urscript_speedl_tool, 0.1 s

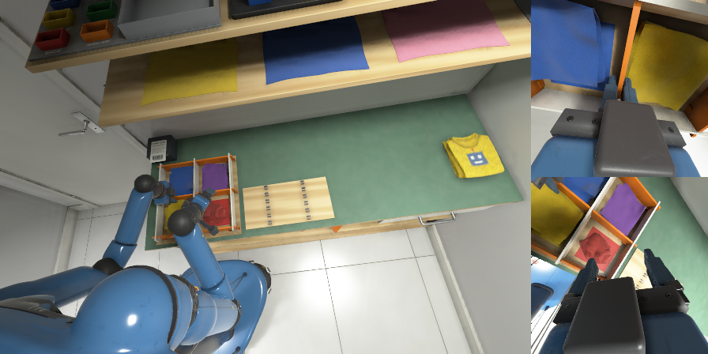R -318 838 258, -5 85 52, 58 -40 71, 84. L -533 1009 329, -1 100 6, 9 6 -99, 13. Base. Camera 1044, -10 92 38, 99 11 0

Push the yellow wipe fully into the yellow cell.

speedl(in_tool([0.000, 0.000, 0.000, 0.00, 0.00, 0.00]), a=5) # right
rq_move(26) # right
speedl(in_tool([-0.024, 0.000, 0.000, 0.00, 0.00, 0.00]), a=5) # left
rq_move(222) # left
set_base([0.000, 0.000, 0.00])
